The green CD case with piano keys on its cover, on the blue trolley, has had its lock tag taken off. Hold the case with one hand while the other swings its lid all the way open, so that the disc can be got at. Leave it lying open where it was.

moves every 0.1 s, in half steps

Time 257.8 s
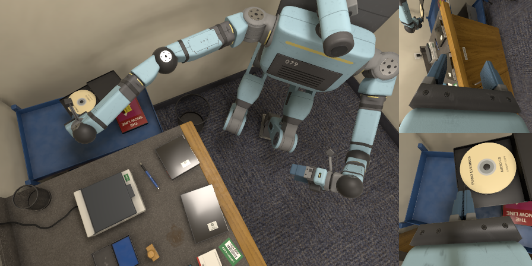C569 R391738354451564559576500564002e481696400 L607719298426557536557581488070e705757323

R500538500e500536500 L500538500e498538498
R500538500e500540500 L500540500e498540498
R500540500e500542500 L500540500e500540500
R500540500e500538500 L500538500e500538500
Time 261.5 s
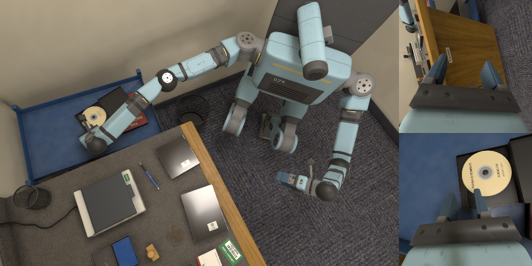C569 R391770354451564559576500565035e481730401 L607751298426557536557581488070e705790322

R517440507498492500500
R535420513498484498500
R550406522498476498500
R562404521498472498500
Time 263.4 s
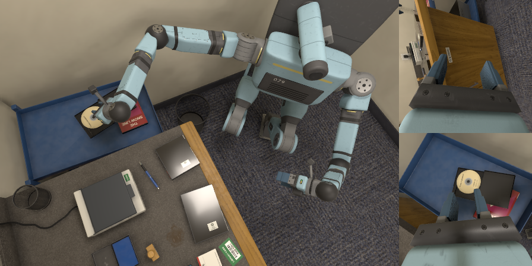C569 R413732363435567536548500588035e469710442 L607751298426557536557581488070e705790322

done
